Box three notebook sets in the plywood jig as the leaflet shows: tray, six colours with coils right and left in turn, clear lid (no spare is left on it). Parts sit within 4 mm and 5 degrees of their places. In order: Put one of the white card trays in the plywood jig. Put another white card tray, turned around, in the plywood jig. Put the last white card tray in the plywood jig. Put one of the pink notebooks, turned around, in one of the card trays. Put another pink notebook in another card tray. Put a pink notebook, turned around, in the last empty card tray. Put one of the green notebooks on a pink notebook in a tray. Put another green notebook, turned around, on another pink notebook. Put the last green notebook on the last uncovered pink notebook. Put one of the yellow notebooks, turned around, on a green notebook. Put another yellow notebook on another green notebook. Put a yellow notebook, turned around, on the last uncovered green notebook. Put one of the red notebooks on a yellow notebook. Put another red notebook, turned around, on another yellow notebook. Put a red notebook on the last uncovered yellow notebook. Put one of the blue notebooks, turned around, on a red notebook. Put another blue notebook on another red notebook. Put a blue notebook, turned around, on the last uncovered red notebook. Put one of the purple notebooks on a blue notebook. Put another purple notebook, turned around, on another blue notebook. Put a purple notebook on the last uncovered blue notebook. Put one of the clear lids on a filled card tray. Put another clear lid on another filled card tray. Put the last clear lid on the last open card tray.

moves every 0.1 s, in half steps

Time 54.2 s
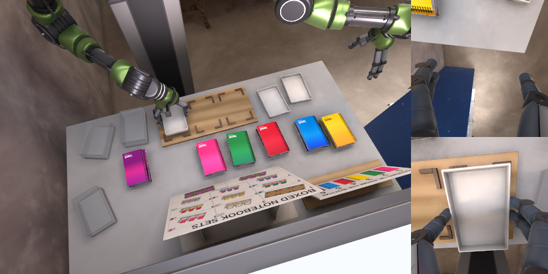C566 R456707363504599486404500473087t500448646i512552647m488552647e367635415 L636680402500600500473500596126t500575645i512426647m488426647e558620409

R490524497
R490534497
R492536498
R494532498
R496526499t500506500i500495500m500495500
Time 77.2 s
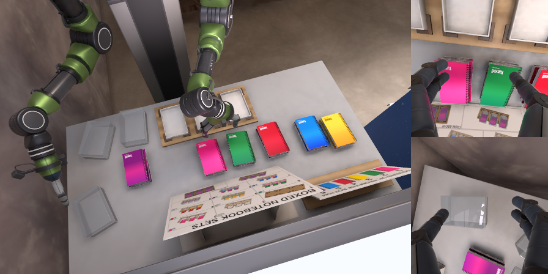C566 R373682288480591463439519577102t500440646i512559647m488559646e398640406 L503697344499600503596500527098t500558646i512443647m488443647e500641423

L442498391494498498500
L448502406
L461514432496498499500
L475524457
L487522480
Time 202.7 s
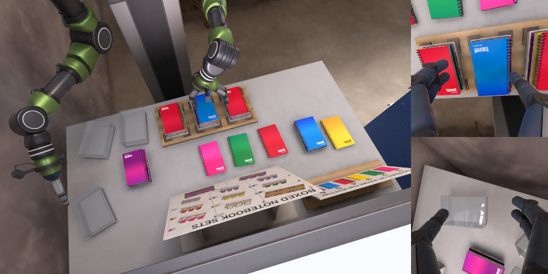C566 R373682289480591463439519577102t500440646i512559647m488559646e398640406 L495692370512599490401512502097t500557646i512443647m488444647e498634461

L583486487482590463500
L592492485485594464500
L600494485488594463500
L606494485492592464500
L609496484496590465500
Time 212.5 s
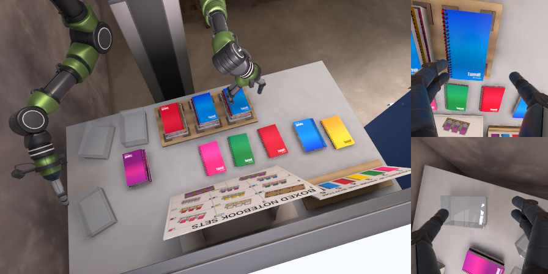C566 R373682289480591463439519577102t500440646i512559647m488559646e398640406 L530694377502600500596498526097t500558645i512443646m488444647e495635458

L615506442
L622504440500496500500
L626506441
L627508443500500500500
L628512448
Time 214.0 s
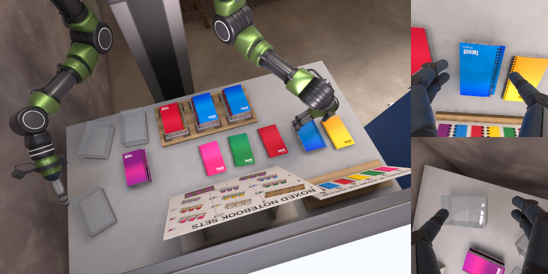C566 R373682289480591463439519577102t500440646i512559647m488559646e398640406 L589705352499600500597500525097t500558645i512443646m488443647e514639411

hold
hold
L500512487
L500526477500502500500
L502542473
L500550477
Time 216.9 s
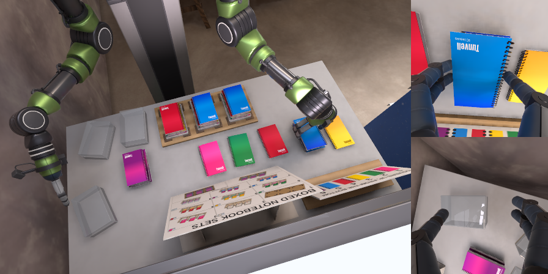C566 R373682289480591463439519577102t500440646i512559647m488559646e398640406 L588709347500600499596500528078t500548645i512453647m488453646e516638407

L416454496489436509500
L389472495485416510500
L373488494481404509500
L362498495479400508500
L356504495477404508500
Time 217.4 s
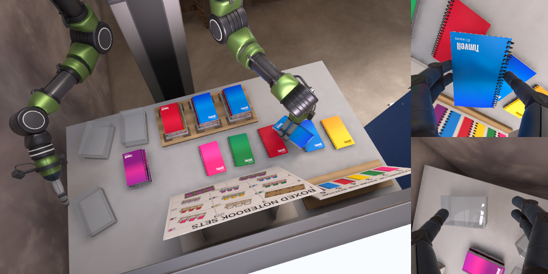C566 R373682289480591463439519577102t500440646i512559647m488559646e398640406 L567704345498599486567511573078t500548645i512453647m488453646e509639412

L354504493475408507500
L352500492471412508500
L353492489470414510500
L356480487467416513500
L358468488468414516500
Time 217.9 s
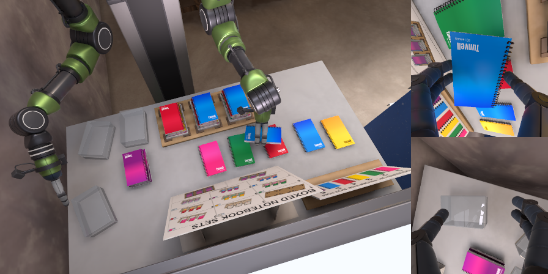C566 R373682289480591463439519577102t500440646i512559647m488559646e398640406 L538703342508594468512531594078t500548645i512453647m488453646e501641424

L361460491472414519500
L363456498479414521500
L365454506486414525500
L364458517496414528500
L361462528504416530500
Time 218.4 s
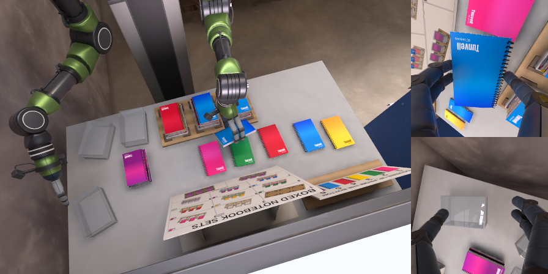C566 R373682289480591463439519577102t500440646i512559647m488559646e398640406 L510694340519591463453542578078t500548645i512453647m488453646e500640433

L360470538511420532500
L361478547518422532500
L362488551522420531500
L365496556523416528500
L364502560521410527500
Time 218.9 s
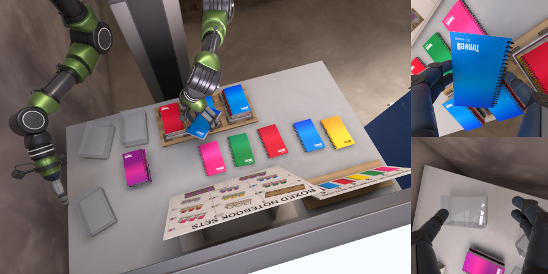C566 R373682288480591463439519577102t500440646i512559647m488559646e398640406 L483690349517597483412522542078t500548645i512453647m488453646e503640436

L365506563519404526500
L374514561515406527500
L388526555509416526500
L414540544506434523500
L444552529501454517500
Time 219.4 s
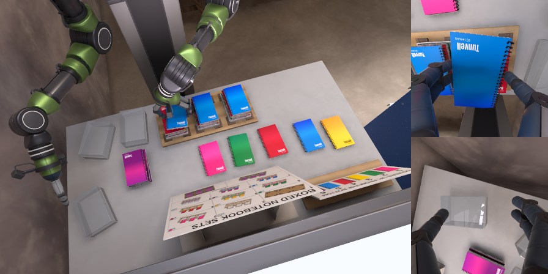C566 R373682289480591463439519577102t500440646i512559647m488559646e398640406 L459694360506600500401506485078t500548645i512453647m488453646e508639442

L468548518500472513500
L485534508
hold
hold
hold
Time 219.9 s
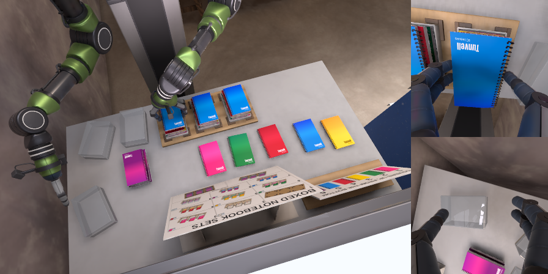C566 R373682288480591463439519577102t500440646i512559647m488559646e398640406 L455700362501600501404501473078t500548645i512453647m488453646e510639443

hold
L499510502
L501522502498502501500
L501528502
L501524502498500499500t500489499i500509499m500509500
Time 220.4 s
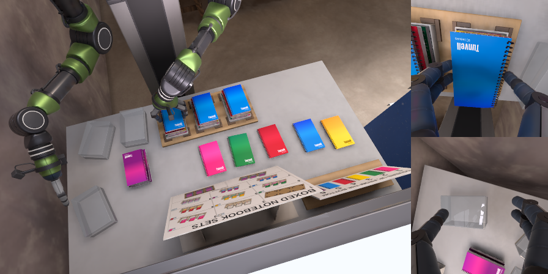C566 R373682289480591463439519577102t500440646i512559647m488559646e398640406 L455704362500600500404500474078t500548645i512453647m488453646e510639444

L502516501t500496500i500503500m500503500
Lt500501500i500499500m500499500
Lt500502500i500498500m500498500
L499500502t500503500i500497500m500497500
Lt500504500i500496500m500496500
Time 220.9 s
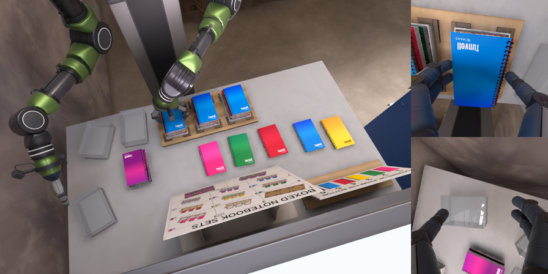C566 R373682289480591463439519577102t500440646i512559647m488559646e398640406 L455705362501600499404501473083t500550645i512451647m488451646e510639443

Lt500505500i500495500m500495500
hold
Li500498500m500498500
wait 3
L499476502
L500452500
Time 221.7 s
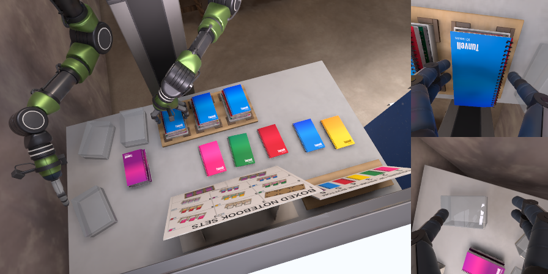C566 R373682289480591463439519577102t500440646i512559647m488559646e398640406 L455705362501600499404501473092t500555645i512446647m488446646e510639443

L496432493
L489428482t500503500i500497500m500497500
L477444464
L466468446501500502500
L453490424
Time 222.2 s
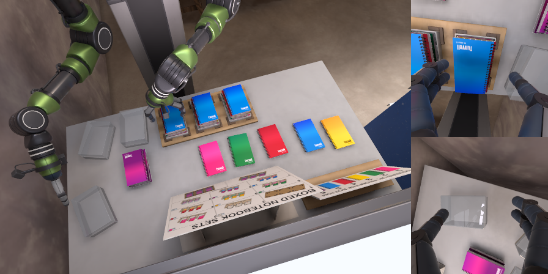C566 R373682289480591463439519577102t500440646i512559647m488559646e398640406 L452693357500600499404500473097t500558645i512444647m488444647e508640439

L442506406
L435510394
L431510388
L431508386
L432506384499498502500
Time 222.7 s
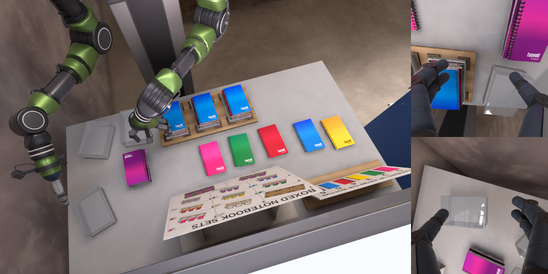C566 R373682288480591463439519577102t500440646i512559647m488559646e398640406 L439695336500600500404500473097t500558645i512444647m488444647e496640417

L432504384
L431502386
L437504396498498499500
L445506411
L462518437
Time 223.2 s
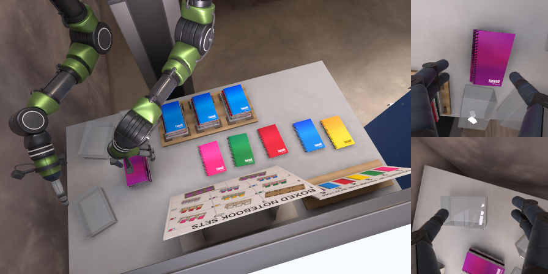C566 R373682288480591463439519577102t500440646i512559647m488559646e398640406 L427696315500600501404500472097t500558645i512444647m488443647e484634394

L476526462
L490524483
hold
hold
hold
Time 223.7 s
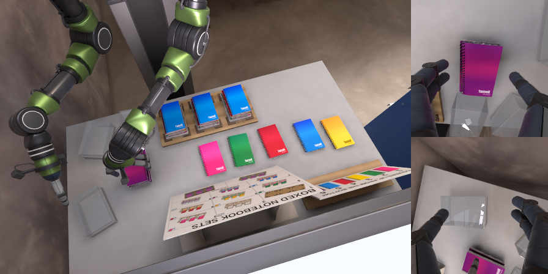C566 R373682288480591463439519577102t500440646i512559647m488559646e398640406 L423700308500600500404500472097t500558645i512444647m488443647e480630388

hold
L497512516
L494526527
L493542531
L495550526
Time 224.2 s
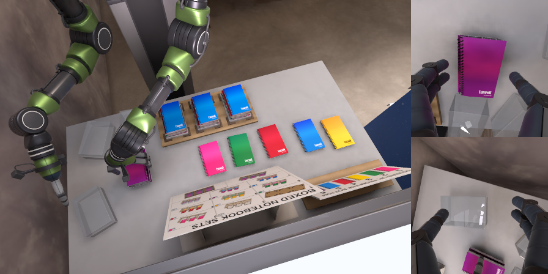C566 R373682288480591463439519577102t500440646i512559647m488559646e398640406 L422705311500600500404500472097t500558645i512444647m488443647e481631390

L497548516
L500542508
L501526504
hold
hold
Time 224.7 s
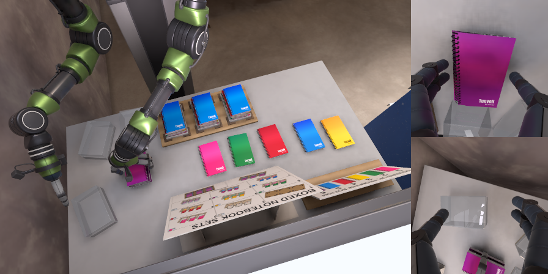C566 R373682288480591463439519577102t500440646i512559647m488559646e398640406 L421712312500600500404500472097t500558645i512444647m488443647e480631389

Lt500495500i500504500m500504500
Lt500487500i500512500m500512500
Lt500487500m500512500
Lt500488500i500512500m500512500
Lt500498500i500501500m500501500
Lt500492500i500505500m500505500
Lt500487500i500509500m500509500
Lt500486500m500510500
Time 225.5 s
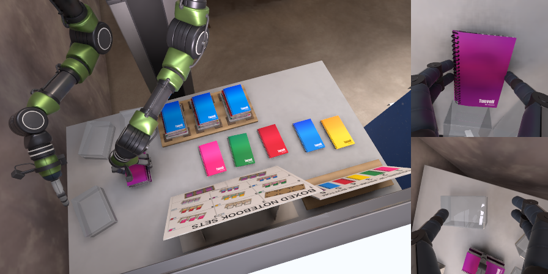C566 R373682288480591463439519577102t500440646i512559647m488559646e398640406 L422712313500600500404500472078t500547645i512452647m488452646e480631389

Lt500485499i500512500m500513500
Li500513500
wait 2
L499474502
L501448502
L510428509
L524422519
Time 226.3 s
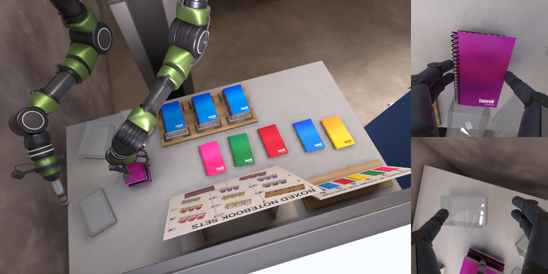C566 R373682288481591463439519577102t500440646i512559647m488559646e398640406 L422704313500600500404500472078t500547645i512452647m488452647e481632391

L548434537500502500500
L570450554500504500500
L589466572500506500500
L601474583502506501500
L607478590502506501500
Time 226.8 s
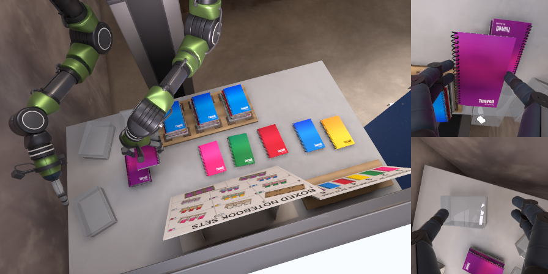C566 R373682288481591463439519577102t500440646i512559647m488559646e398640406 L437695325499600500403499475078t500547645i512452647m488452647e491638405

L611478591
L611480593
L610482595501502498500
L609484596501502498500
L607486598
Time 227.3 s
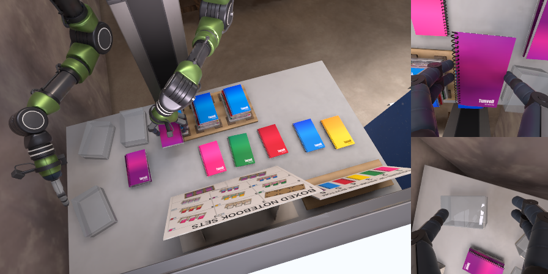C566 R373682289481591463439519577102t500440646i512559647m488559646e398640406 L459691344499600500403499477078t500547645i512452647m488452647e502641428

L607486598
L604488599502500501500
L601488598502498501500
L595490594501496498500
L580504584
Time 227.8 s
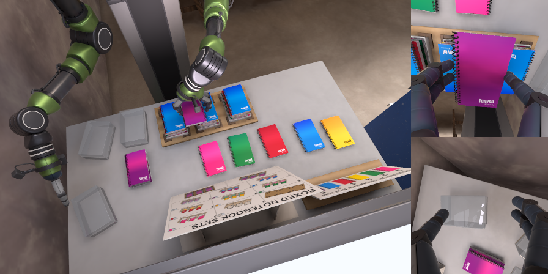C566 R373682289480591463439519577102t500440646i512559647m488559646e398640406 L480689363498600500403498476078t500547645i512452647m488452647e503637451

L563520568501496496500
L542540550
L525548530
L512540516
hold
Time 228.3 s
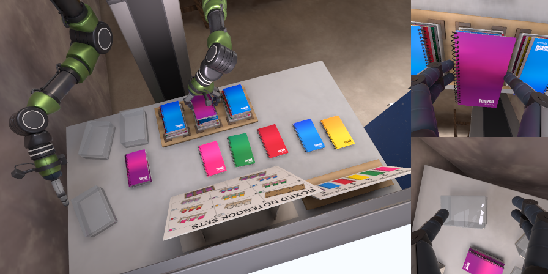C566 R373682289480591463439519577102t500440646i512559647m488559646e398640406 L487696371500600501403500474078t500547645i512452647m488452647e499634461

hold
hold
hold
L500514500
L502528499
L502534499
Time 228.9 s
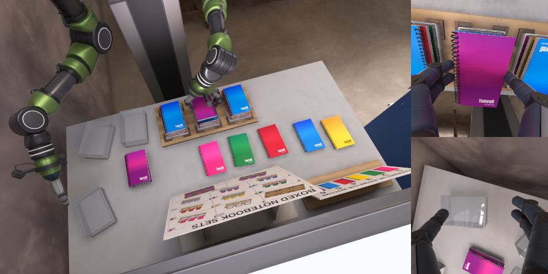C566 R373682289480591463439519577102t500440646i512559647m488559646e398640406 L487699371500600501403500474078t500547645i512452647m488452647e499634461

L502530501t500489500i500509500m500509500
L500520500t500496500i500503500m500503500
Lt500501500i500499500m500499500
Lt500502500i500498500m500498500
Lt500503500i500497500m500497500
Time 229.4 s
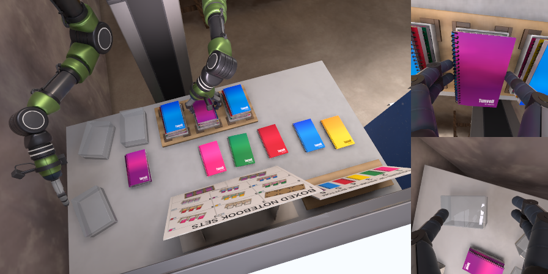C566 R373682289480591463439519577102t500440646i512559647m488559646e398640406 L487703371500600501403500474081t500548645i512451647m488451647e498634460

Lt500504500i500496500m500496500
Lt500506500i500495500m500495500
Li500498500m500497500
Li500499500m500499500
hold
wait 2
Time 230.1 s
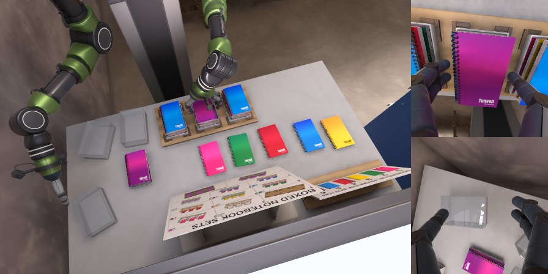C566 R373682289480591463439519577102t500440646i512559647m488559646e398640406 L487703371500600501403500474092t500555645i512446647m488446647e499634460

L499476502
L498452499
L492432491
L483430480t500503500i500497500m500497500
L468446461501502502500
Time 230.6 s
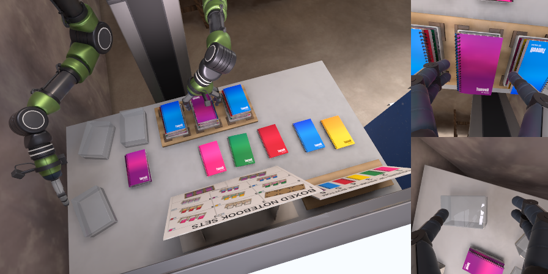C566 R373682289480591463439519577102t500440646i512559647m488559646e398640406 L486694370500600500403500474093t500556645i512446647m488446647e499634460

L450468442501504502500
L433490424501504504500
L417504411
L408510407501502502500
L403512403499502502500
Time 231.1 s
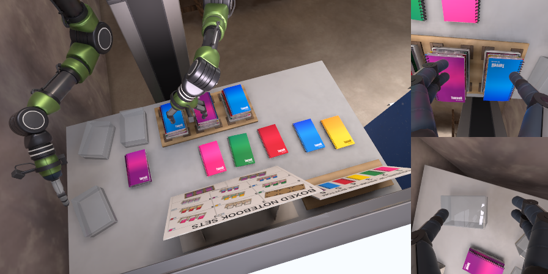C566 R373682288480591463439519577102t500440646i512559647m488559646e398640406 L471692352499600502403499476097t500558645i512443647m488443647e503639443

L401512404
L400512406
L398512406
L398514408500498500500
L398514408
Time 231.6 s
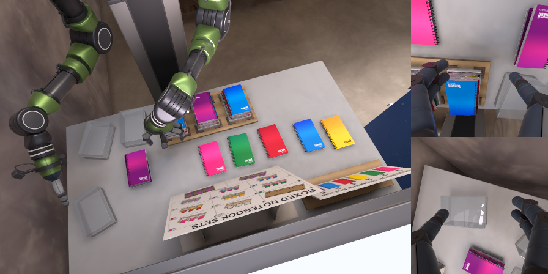C566 R373682288480591463439519577102t500440646i512559647m488559646e398640406 L451695333499600502403499476097t500558645i512443647m488443647e499640419

L397514410498496499500
L397514412
L399512412496494499500
L403514418496494499500
L413516427496494499500
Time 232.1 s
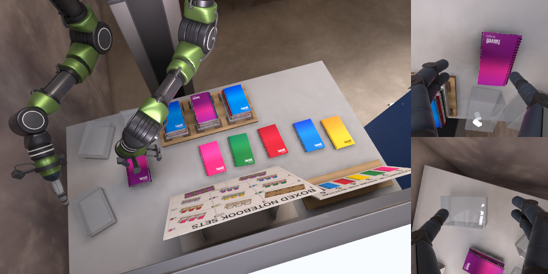C566 R373682288480591463439519577102t500440646i512559647m488559646e398640406 L430698314500600501404500473097t500558645i512443647m488443647e487635397

L434524447
L458530467
L480526484498498501500
hold
hold
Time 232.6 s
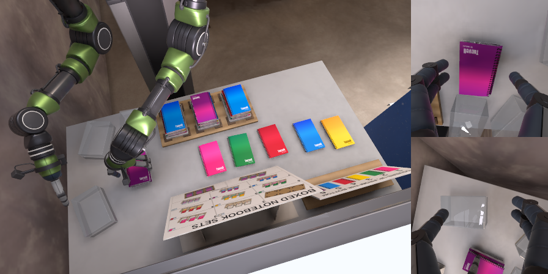C566 R373682288480591463439519577102t500440646i512559647m488559646e398640406 L423703308500600500404500472097t500558645i512443647m488443647e480630388

hold
hold
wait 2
L500512515500502500500
L497526526500506500500
L495542532
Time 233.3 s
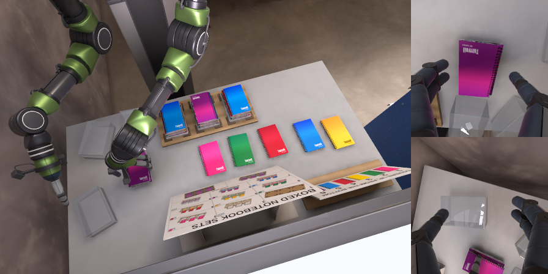C566 R373682288480591463439519577102t500440646i512559647m488559646e398640406 L423705309500600500404500473097t500558645i512443647m488443647e480631388

L495550526500506500500
L497548516
L500540508
L501524504
hold
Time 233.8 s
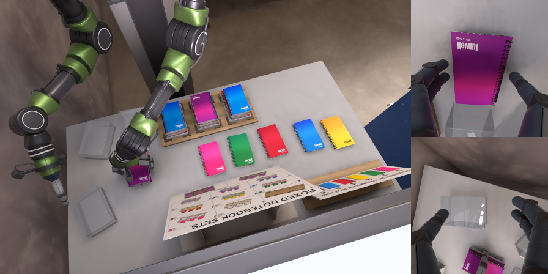C566 R373682288480591463439519577102t500440646i512559647m488559646e398640406 L422714312500600500403500475097t500558645i512443647m488443647e479630388

hold
Lt500496500i500504500m500504500
Lt500488500i500511500m500512500
Lt500488500i500511500
Lt500488500i500511500m500512500
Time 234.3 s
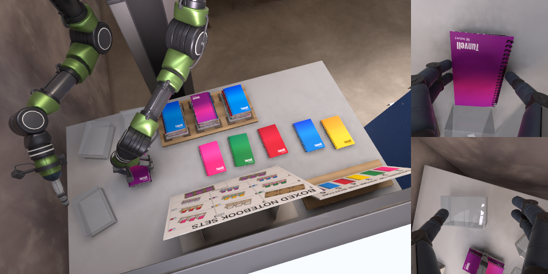C566 R373682288480591463439519577102t500440646i512559647m488559646e398640406 L422714313500600500403500475084t500551646i512450647m488450647e479630388

Lt500498500i500501500m500501500
Lt500493500i500504500m500505500
Lt500488500i500508500m500509500
Lt500486500i500510500m500510500
Lt500485499i500512500m500512500
Lm500513500
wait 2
L501476502
L503452503500502500500
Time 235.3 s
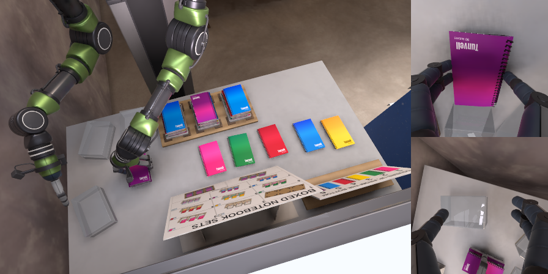C566 R373682288480591463439519577102t500440646i512559647m488559646e398640406 L422713313500600500403500475078t500547645i512452647m488452647e480630388

L512428510498510499500
L525418520499522498500
L550422542498546493500
L572430561496566491500
L588442578493582490500
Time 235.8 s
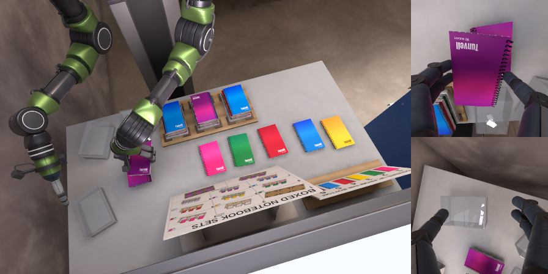C566 R373682288481591463439519577102t500440646i512559647m488559646e398640406 L430698319503600497400503501078t500547645i512452647m488452647e485634395

L598452587490590491500
L602460594488592492500
L603464597486590492500
L605470597482584489500
L605474597479582486500
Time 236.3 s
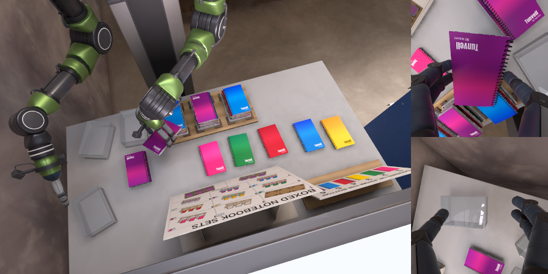C566 R373682288481591463439519577102t500440646i512559647m488559646e398640406 L448691335504599485416511553078t500547645i512452647m488452647e495640413

L607482596475580484500
L609488596472582483500
L612492595468584482500
L612494595468588480500
L609496592471592477500
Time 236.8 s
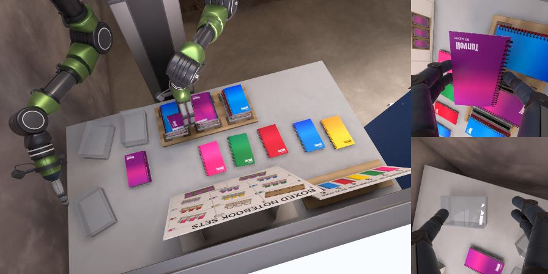C566 R373682289481591463439519577102t500440646i512559647m488559646e398640406 L472688355499592461466536587078t500547645i512452647m488452647e506640440

L606496587476594474500
L604500580486594471500
L602502573495592467500
L599506566504590466500
L599508562514588465500
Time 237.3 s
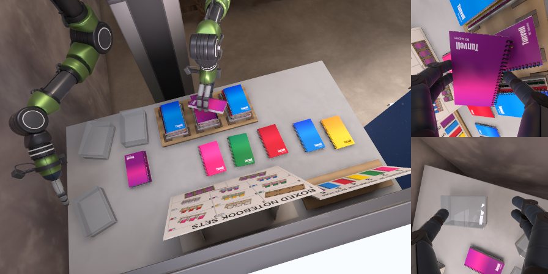C566 R373682289480591463439519577102t500440646i512559647m488559646e398640406 L493688370489590458531543585078t500547645i512452647m488452647e508633462

L596510557523590465500
L593510552528590467500
L590508547532590468500
L586506542534590468500
L577514535536584471500
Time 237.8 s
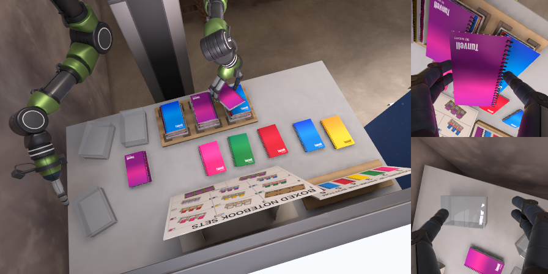C566 R373682289480591463439519577102t500440646i512559647m488559646e398640406 L509689379490598481579520558078t500547645i512452647m488452647e501632466

L569524528533574474500
L551540519525554480500
L532548511517534486500
L517538507509518492500
L507522504
